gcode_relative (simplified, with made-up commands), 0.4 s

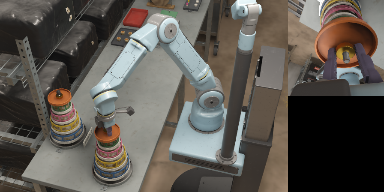R 383 355 253, -1 0 -100, 73 -68 0, 31. Base. Camera -85 1289 1382, 24 -70 -68, -95 -30 -3

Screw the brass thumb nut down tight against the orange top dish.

G91 G1 X10.0 Y4.6 Z0.0 A0.0 B0.0 C-40.6 S26.6
